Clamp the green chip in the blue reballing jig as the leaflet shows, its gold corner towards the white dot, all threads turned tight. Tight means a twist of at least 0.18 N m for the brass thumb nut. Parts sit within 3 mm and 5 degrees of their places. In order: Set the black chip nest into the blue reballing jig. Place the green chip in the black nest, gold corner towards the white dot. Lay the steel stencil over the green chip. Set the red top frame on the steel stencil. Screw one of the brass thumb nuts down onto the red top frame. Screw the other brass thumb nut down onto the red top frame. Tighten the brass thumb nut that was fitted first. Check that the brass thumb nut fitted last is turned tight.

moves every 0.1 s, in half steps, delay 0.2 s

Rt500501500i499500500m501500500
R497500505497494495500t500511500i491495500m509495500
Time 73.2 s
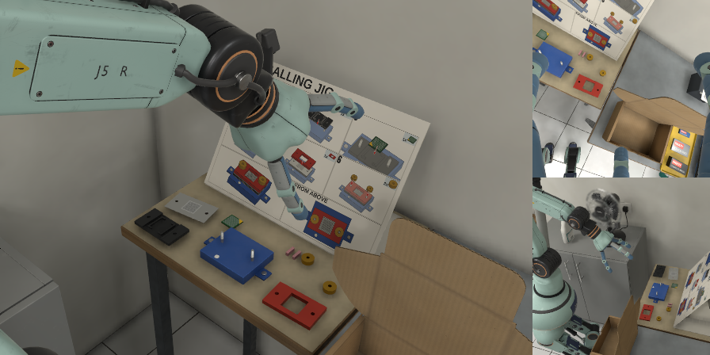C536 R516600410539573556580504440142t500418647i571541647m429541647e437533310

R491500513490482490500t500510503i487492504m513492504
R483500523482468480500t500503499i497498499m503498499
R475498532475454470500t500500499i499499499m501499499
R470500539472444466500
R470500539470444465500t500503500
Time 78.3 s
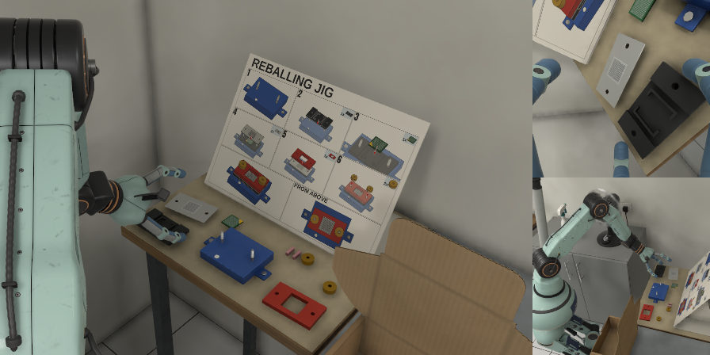C536 R457686482550561561461579452126t500429647i562536647m438536647e442573404

hold
hold
hold
Rt500513500i491495500m509494500
R500502500
R500504500i491495500m509495500
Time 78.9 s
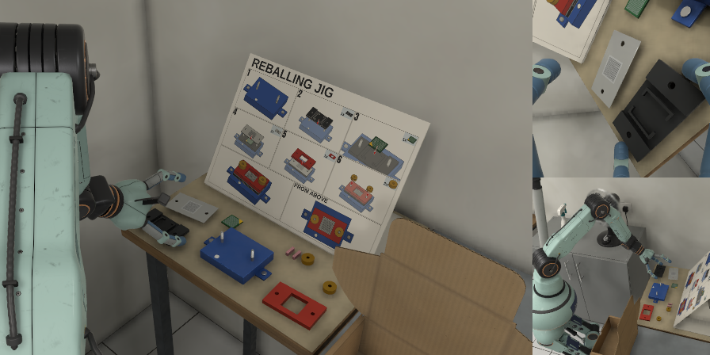C536 R457688482550561561461579452121t500432647i560535647m440534647e442573404

Rt500504500i502501500m499502500
Rt500502500i502502500
Rt500504500
Rt500506500
Rt500506500
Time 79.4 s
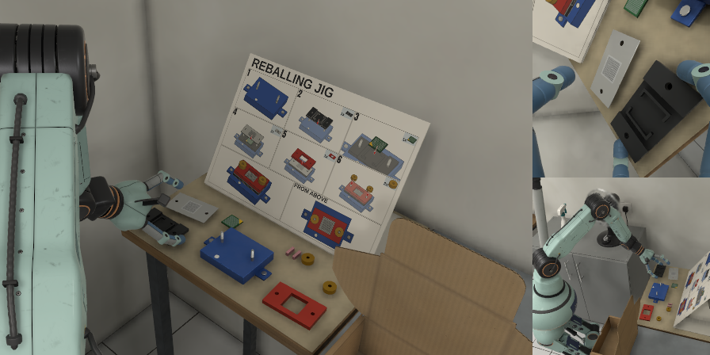C536 R457688482550561561461579452110t500444647i558533647m442533647e442574404

Rt500497500i495497501m505497501
Rt500499500i488493501m512493501
Rt500506500i481489501m519489501
Rt500509499i481491500m519490500
Rm518493500
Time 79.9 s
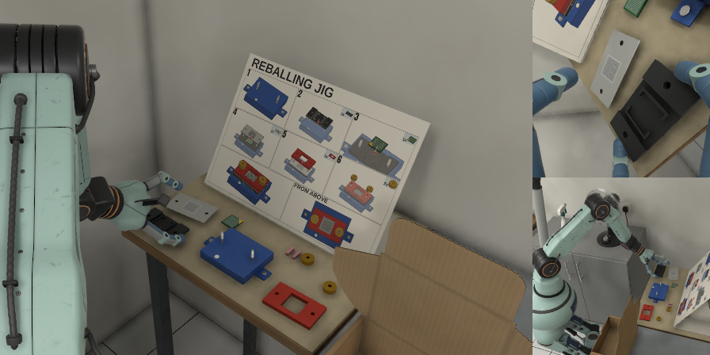C536 R457688482550561561461579452102t500448647i556529647m445529647e442574404

Rt500502500i482495500
hold
hold
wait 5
R502492498
R507482497
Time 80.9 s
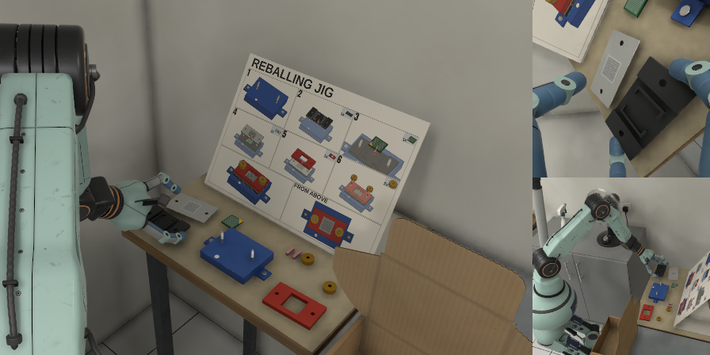C536 R457688482550561561461579452096t500454647i555526647m445525647e442574404

R525462487
R546446475
R571450464
R591466455
R598484453
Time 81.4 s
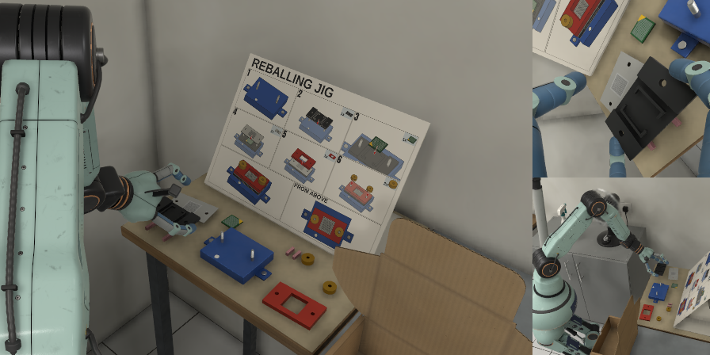C536 R467678477550561561461579452096t500454647i555526647m445525647e449563398

R596496450500500500500
R587502455
R573504462500500500500
R548512475
R522514490
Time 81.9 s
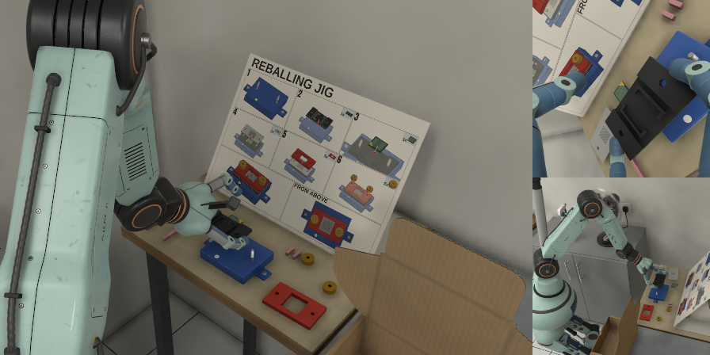C536 R492677464549562561461579452096t500454647i555526647m445525647e463557392

R507510497
hold
hold
hold
hold
hold
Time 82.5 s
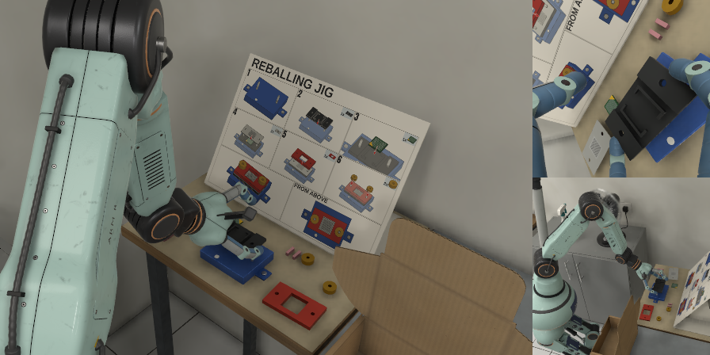C536 R495679463550561561461579452096t500454647i555526647m445525647e465559393

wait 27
R504504499497500504500
R507508497494500507500
R504508499495500505500
R500510500
R498510500500500498500
R498510500501500496500
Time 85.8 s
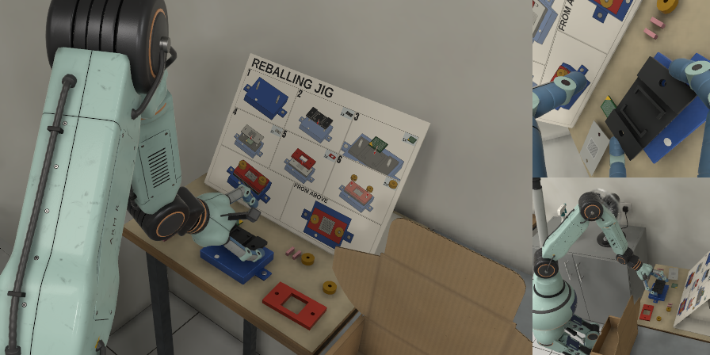C536 R495680463548565559459576450096t500454647i555526647m445525647e466559393

R498510500499500494500
R496510499500500492500
R498510500
R500510500500500498500
R500510500
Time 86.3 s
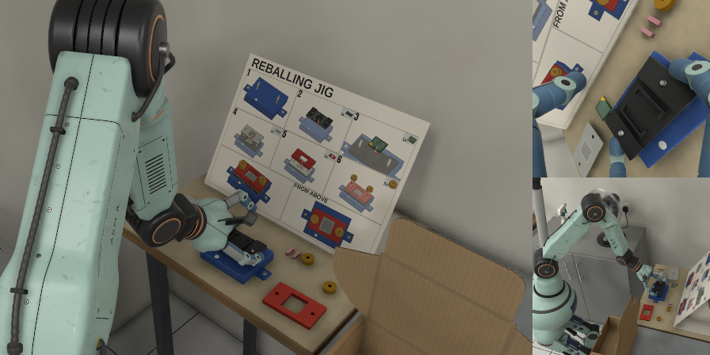C536 R495683463551562559463578450096t500454647i555526647m445525647e464562396

R500508500500500502500
R502508500499500504500
R502506498501500506500
R502504498
R502502500500500502500
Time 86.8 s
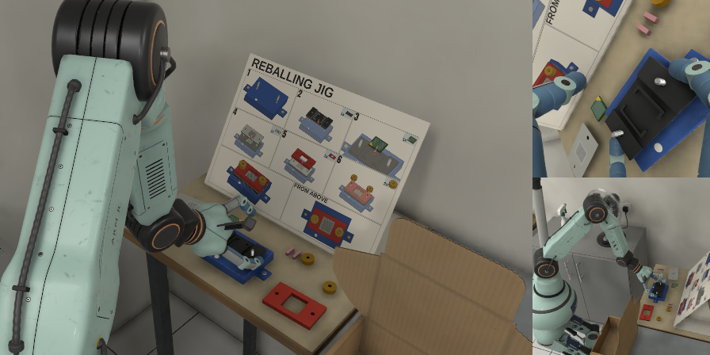C536 R495686463550563559461577450096t500454647i555526647m445524647e465563397

hold
hold
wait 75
Ri483494500m517495500
Rt500498500i485495501m516498501
Rt500491501i493500501m508502501
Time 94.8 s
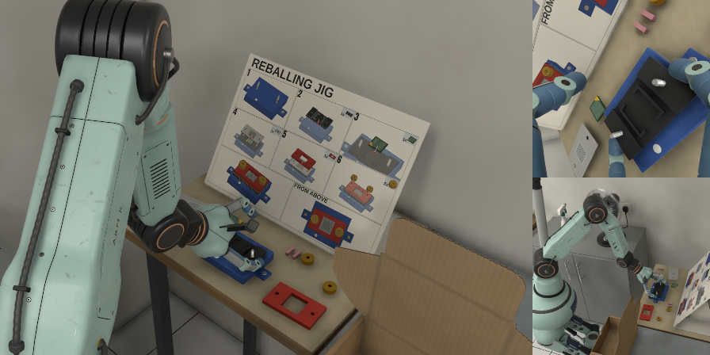C536 R495686463549564560460577450096t500454647i555525647m445524647e466563397

Rt500484500i500504500m501507500
Rt500484499i502505499m499508499
R500500500t500490499i501505499m499509499
R498498500i500505499m498507499
R498494500i499506500m499507499
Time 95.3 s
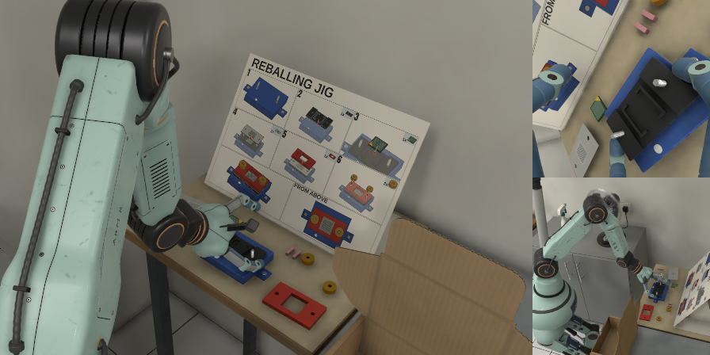C536 R495686463549564560460577450112t500436647i558529646m443527647e466563397

R500490498i498505500m500507499
R500486500i498504500m501506500
R500486500i498500500m501503500
R500492500i499498500m501500500
Rm501497500
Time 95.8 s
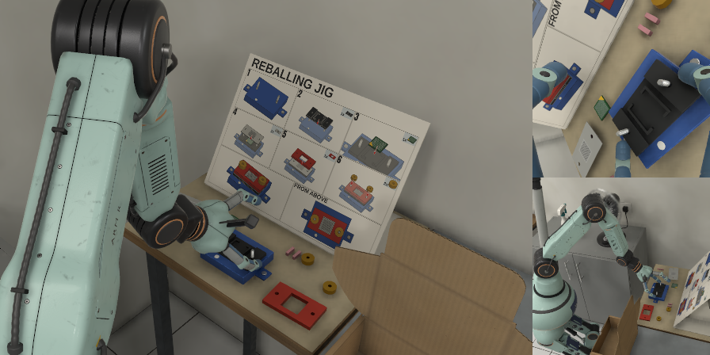C536 R495683463549564559460577450117t500435647i556535646m443537646e465561395

Rm500496501
R500500500m500497501
R500498500t500505500i494496500m506495500
R500492500t500511500i489493500m511493500
R500484500502500500500t500511500i489493500m510494500
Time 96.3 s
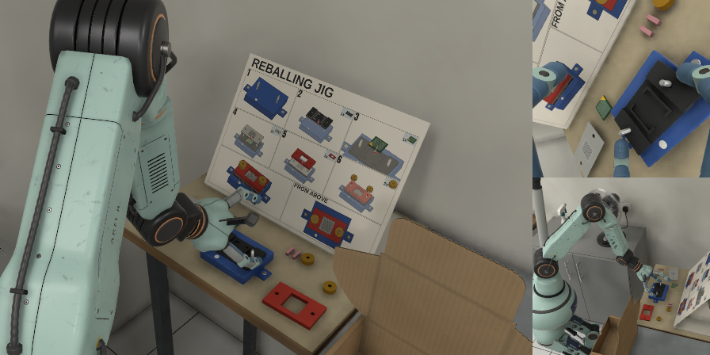C536 R495682463549564559460577450112t500436647i555533646m445532647e465560395

R500466500506502501500i489493500m511494500
R500450500513508505500t500504500i498499500m511494500
R496448507527532520500t500504500i502501500m511494500
R495456515540556535500t500506500m510494500
R494474519544564542500t500511500m510494500
